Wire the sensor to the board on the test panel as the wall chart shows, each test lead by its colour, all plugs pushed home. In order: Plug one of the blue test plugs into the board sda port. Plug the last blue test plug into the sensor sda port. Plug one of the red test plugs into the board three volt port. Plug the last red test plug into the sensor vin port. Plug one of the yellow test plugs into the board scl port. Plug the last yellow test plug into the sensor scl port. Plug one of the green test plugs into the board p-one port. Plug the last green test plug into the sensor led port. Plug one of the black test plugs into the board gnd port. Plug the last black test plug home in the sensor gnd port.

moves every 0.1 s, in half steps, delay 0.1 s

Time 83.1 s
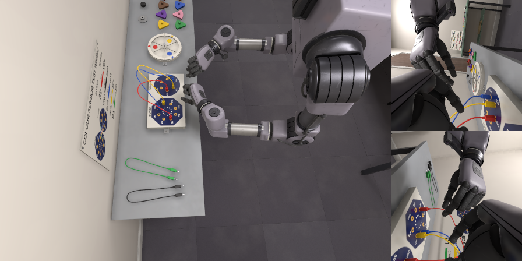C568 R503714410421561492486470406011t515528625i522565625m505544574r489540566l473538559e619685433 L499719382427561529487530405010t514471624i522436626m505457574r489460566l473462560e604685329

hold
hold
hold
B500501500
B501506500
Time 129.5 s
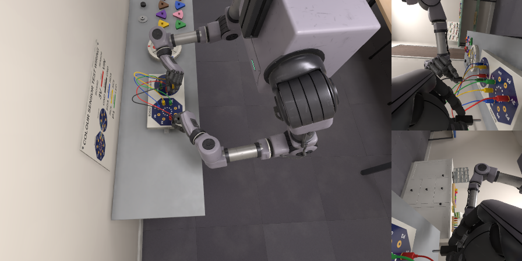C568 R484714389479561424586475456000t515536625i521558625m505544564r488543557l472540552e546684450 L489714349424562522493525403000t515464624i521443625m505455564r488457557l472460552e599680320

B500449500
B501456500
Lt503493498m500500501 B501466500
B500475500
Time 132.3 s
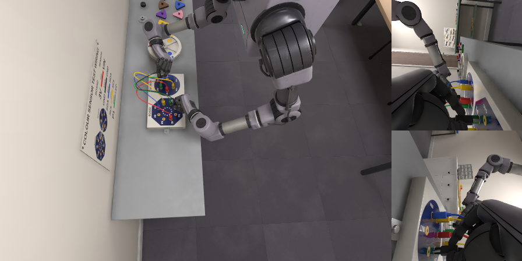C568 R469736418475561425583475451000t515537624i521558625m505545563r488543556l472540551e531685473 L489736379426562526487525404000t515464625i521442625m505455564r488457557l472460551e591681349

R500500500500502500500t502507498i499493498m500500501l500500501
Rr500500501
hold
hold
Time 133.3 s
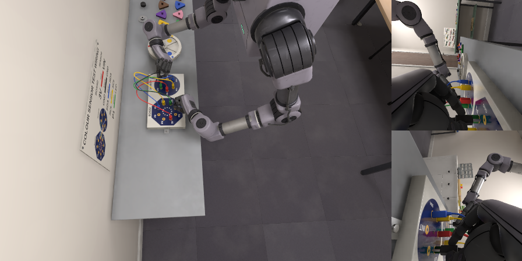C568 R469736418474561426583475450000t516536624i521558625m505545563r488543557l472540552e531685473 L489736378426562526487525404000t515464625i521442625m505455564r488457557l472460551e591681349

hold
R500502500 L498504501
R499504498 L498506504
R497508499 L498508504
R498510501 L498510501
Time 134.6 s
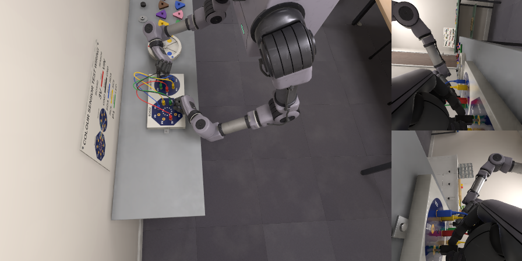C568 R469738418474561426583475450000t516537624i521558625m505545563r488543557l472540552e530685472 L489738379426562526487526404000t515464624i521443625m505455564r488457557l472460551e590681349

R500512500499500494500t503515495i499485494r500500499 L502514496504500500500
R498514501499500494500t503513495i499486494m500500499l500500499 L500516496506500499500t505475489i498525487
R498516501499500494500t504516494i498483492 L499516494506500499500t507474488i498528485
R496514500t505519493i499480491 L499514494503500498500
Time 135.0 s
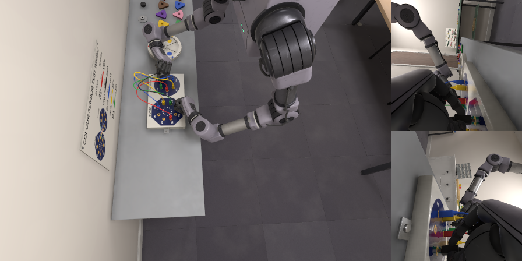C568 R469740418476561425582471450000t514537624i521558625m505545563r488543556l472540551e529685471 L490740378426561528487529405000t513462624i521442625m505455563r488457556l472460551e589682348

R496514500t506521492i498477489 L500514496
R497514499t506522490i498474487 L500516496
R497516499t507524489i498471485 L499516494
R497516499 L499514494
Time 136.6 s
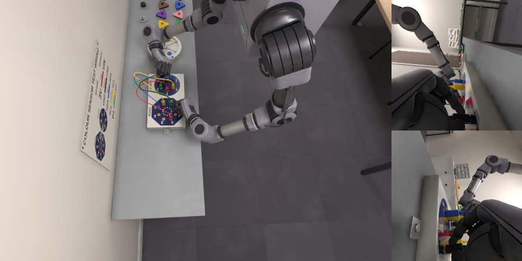C568 R468742418477561424582470451000t509541622i522561626m505545562r488543556l472540551e526685471 L489742378426561530487531406000t513460623i521442625m505455563r488457556l472460551e588682347

R501494497501500502500t500499500i500500499
R502488496500500504500i500500499
R504484495502500508500t500496500i500503500
R506484494502500508500i500504500
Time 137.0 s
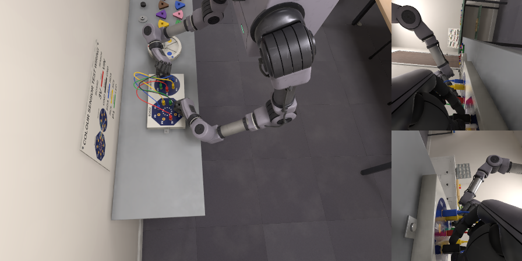C568 R468741418476561425582472450000t509539622i522562625m505545562r488543556l472540551e528685471 L489742378426561530487531406000t514460623i521442625m505455563r488457556l472460551e588682347

Rt500497499i500503500
Rt500499500i500499500
Rt500501500
Rt502497501m500499503r500499503l500499502
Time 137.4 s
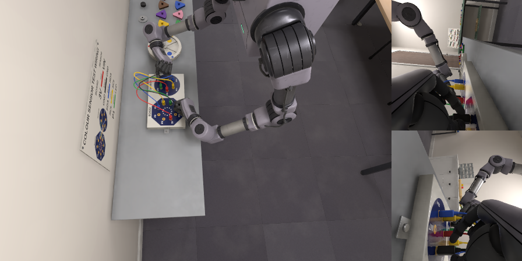C568 R469739418474562426583475450004t508536622i522564625m505545562r488543556l472540551e530685472 L489742378426561530487531406000t514460623i521442625m505455563r488457556l472460551e588682347

Rt504495501m500498507r500499505l500499504
R502500499t504495501r500499505l500499504
Rt505501501i500498500m500500509r500498508l501498507
Rt503502501i500496500
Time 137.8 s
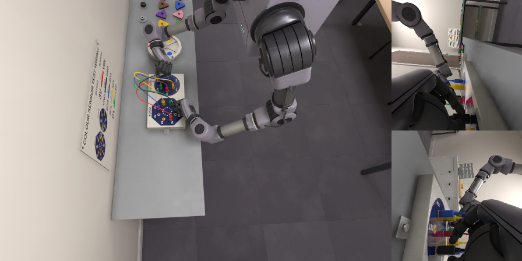C568 R469739418474561425583475450006t512532623i522563625m505543569r488542561l473539554e530685472 L489742378426561530487531406000t514460623i521442625m505455563r488457556l472460551e588682347

Lt511477490
Rt501503500i500496500
Rt501503500i500496500
Rt500499500i499496500
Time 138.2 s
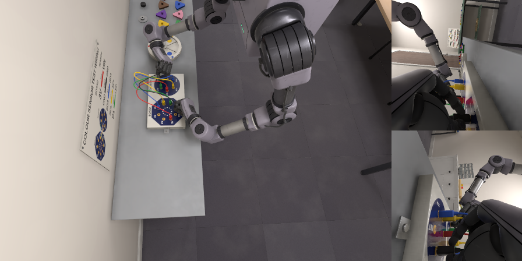C568 R469739418474561425583475450002t515534624i521559625m505544574r489540566l473537559e530685472 L489742378426561530487531406000t514460623i521442625m505455563r488457556l472460551e588682347

Rt501503499i500496498
Rt501512496i499488495m500500497r500500498l500501498
Rt503521492i499482491r500500497l500500497
Rt503522491i499481491m500500497
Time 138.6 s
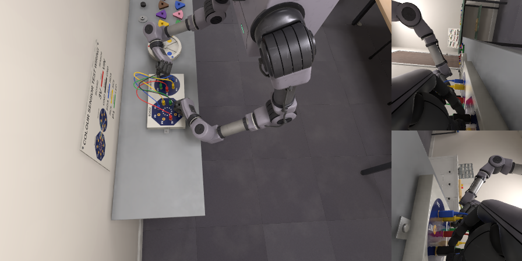C568 R469739418474561425583475450000t514535624i521557625m505544573r489540565l473538558e530685472 L489742378426561530487531406000t514461623i521442625m505455563r488457556l472460551e588682347

Rt503521492i498481491m500500497r500500497l500500498 Lt511477489i498531483
Rm500500497r500500497l500500498
R500500500m500500497l500500498
Rm500500497r500500497l500500498
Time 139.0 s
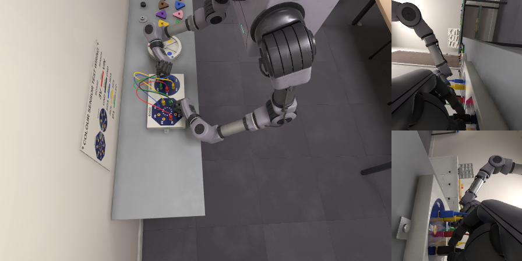C568 R469739418474561425583474450000t514537623i521556625m505544569r489540561l473538555e530685472 L489742378426561530487531406000t514461623i521442625m505455563r488457556l472460551e588682347

hold
Rm500500497r500501497l500501498
hold
Rt504520492m500500497r500501498l500501498
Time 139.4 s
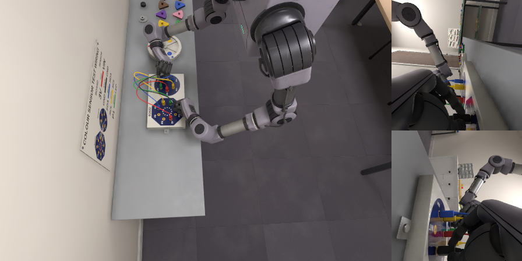C568 R469739418474561425583474450000t514537623i521557625m505544566r488540558l473538553e530685472 L489742378426561530487531406000t514461623i521442625m505455563r488457556l472460551e588682347

hold
hold
R497504499499500498500t505524490i498476488m500501499r500501499l500501499 L502506499t506488496i498517493
R496506500500500496500t505526489i498475487 L500502500t499500500i500501500
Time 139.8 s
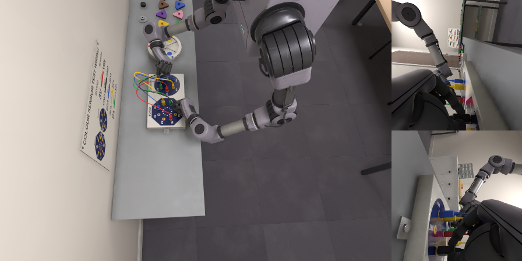C568 R469739418474561425583474450000t514537623i521557625m505544563r488541557l473539552e530685472 L489742378426561530487531406000t514461623i521442625m505455563r488457556l472460551e588682347

R496508500499500494500i498474486r500502499l500501499 Lt500501500i500499500
R496510500499500494500t506526489 L502500499
R494510501t507525489i498473486 L510492497t501500500i500500499
R496510500 L519482493t501501500i500499500
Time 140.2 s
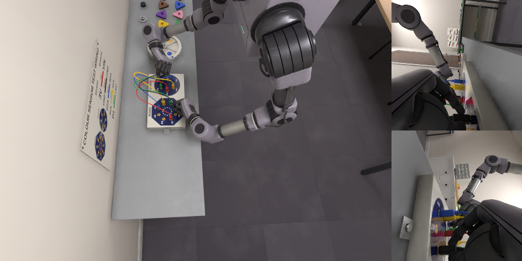C568 R468740418477561424582470451000t512538623i521557625m505545563r488543556l472540551e528685471 L490742378427561529487530405001t513463624i522439626m505455563r488457556l472460551e588682348

R496512500 L530470489t501505500i501496500m500500501
L534456486t501508500i501495500m500501505r500502505l500501504
R493512500 L535442484i500497500m500500506r500503506l501502505
L534430479t500504501m500500506r500502508l501502506
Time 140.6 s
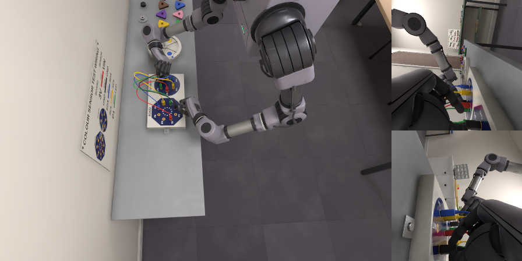C568 R468740418478561424582469451000t512539623i521558625m505545563r488543556l472540551e526685471 L496735376427562529487530405007t515468624i522436625m505456566r488458558l473461553e595679346

R496510498t508522490 L537418475t500502501m500500506l500501504
R499510498 L537412475m500501505r500500504l500500503
L537412475
R499510498 L535418476m500500502
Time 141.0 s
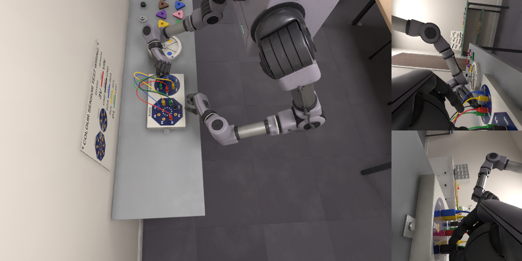C568 R468741418477561424582469451000t512540622i521559625m505545563r488543556l472540551e526685471 L504718371427562529487530405010t515471625i522435626m505457573r489460565l473462559e606673339

L527438483
L517460490
L506482494
hold
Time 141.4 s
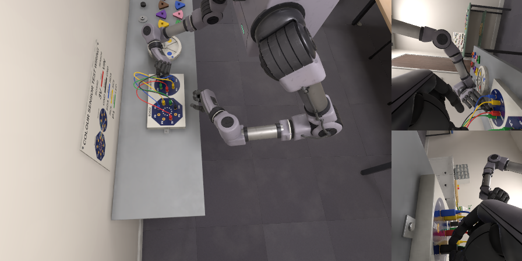C568 R468741418477561424582469451000t512540622i521559625m505545563r488543556l472540551e526685471 L509706368427562529487530405011t515471625i522435626m505456574r489460566l473462559e614665329

hold
hold
R499506498t507516493i498477489
R500500500t502506498i499492497
Rt499500500i500501500
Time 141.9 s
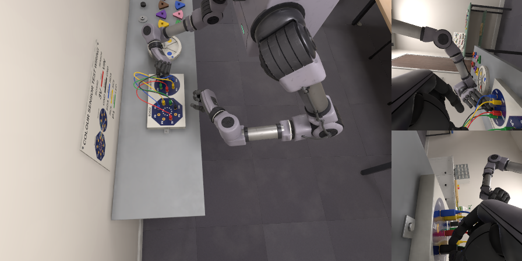C568 R468740418477561424582470451000t513539623i521559625m505545563r488543556l472540551e527685471 L509706368427561529487530405011t515471625i522435626m505456574r489460566l473462559e614665328

R500498504t499500500
R504488514i500501500
R510478524t501499500
R513474529t501497500i500502500 L501500502
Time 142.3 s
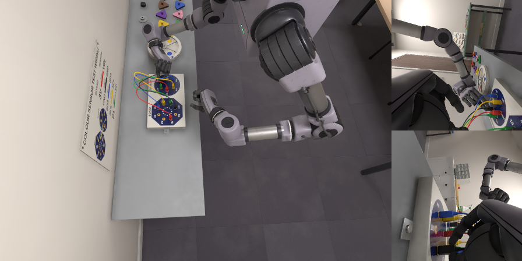C568 R469739420477561425582470451000t512538623i522561626m505545563r488543556l472540551e528685472 L509706367427561529487530405011t515471625i522435626m505456574r489460566l473462559e614665328

R516476526t501493501i500504500m500499503r500499503l500499502
R519476516t501492501m500499506r500497506l501498505
R526470512t502494501r500497506l501497506
R542456515t502496501m500500506r500498506l500499505
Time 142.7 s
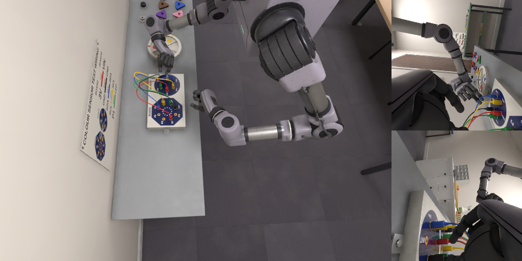C568 R472733424477562425582470451008t513532624i522564626m505544567r488541560l473538554e533684477 L509706368427561529487530405011t515471625i522435626m505456574r489460566l473462559e615665328

R558440519m500500506r500500505l500500504
R570428523
R574422525r500500502l500500502
R573424524
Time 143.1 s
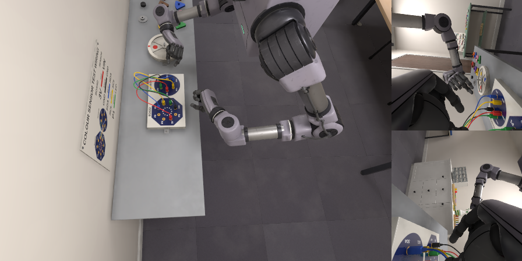C568 R484720428477562425582471450011t515529625i522565626m505544573r489540565l473538559e546681487 L509706368427561530487530406011t515471625i522435626m505456574r489460566l473462559e615665328

R569428521
R552446516
R532464511
R515482505497500499500
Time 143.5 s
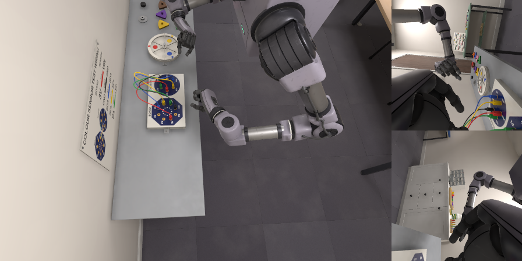C568 R497707432477562425582471450011t515529625i522565626m505544574r489540566l473537559e558671501 L509706368427561530487530406011t515471625i522435626m505456574r489460566l473462559e614665328

hold
hold
hold
hold
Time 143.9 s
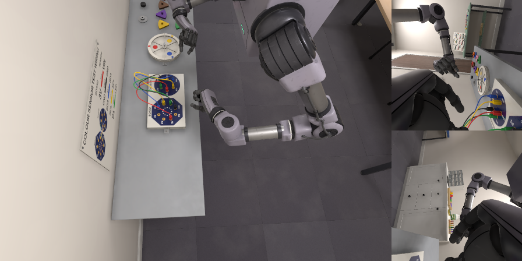C568 R498706433477561424582470451011t515529625i522565626m505544574r489540566l473537559e559669503 L509706368427561529487530405011t515471625i522435626m505456574r489460566l473462559e615665328

hold
hold
hold
hold
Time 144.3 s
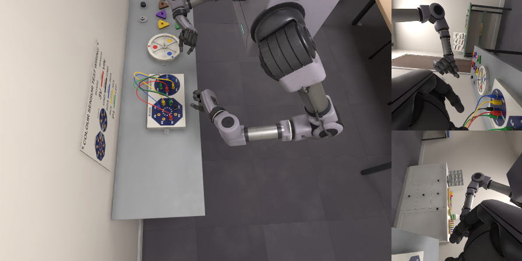C568 R498706433477561424582470451011t515529625i522565626m505544574r489540566l473537559e559669503 L509706368427561529487530405011t515471625i522435626m505456574r489460566l473462559e615665328

hold
hold
hold
hold
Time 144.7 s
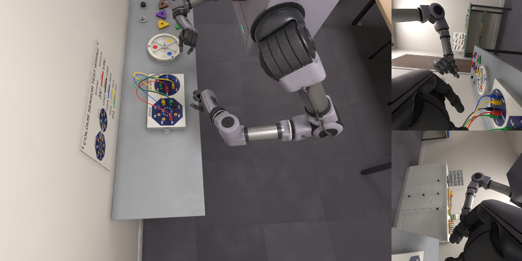C568 R498706433477561424582470451011t515529625i522565626m505544574r489540566l473537559e559669503 L509706368427561529487530405011t515471625i522435626m505456574r489460566l473462559e615665328

done
